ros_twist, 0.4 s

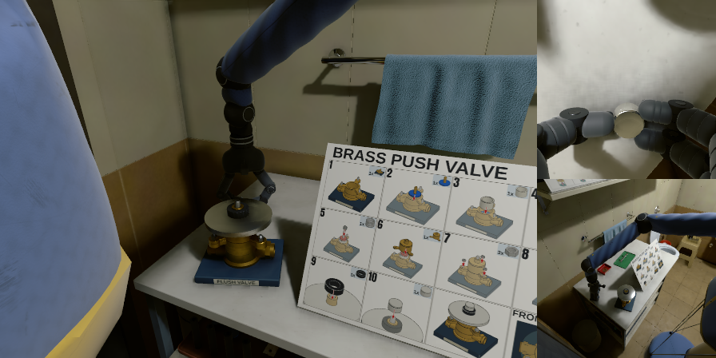R 827 109 807, 0 0 -100, -41 91 0, 19, tips 0 -22 157, 15 20 159, -15 19 159. Camera 69 -281 1276, 84 36 -42, 37 -93 -4

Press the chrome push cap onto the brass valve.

twist: {linear: {x: -0.001, y: 0.001, z: 0.013}, angular: {x: 0.00, y: 0.00, z: 0.00}}
gripper: {position: 0.004}
thumb: {thumb_x: 0.000, thumb_y: -0.005, thumb_z: 0.005}
index: {index_x: 0.000, index_y: 0.000, index_z: 0.003}
middle: {middle_x: 0.000, middle_y: 0.001, middle_z: 0.005}
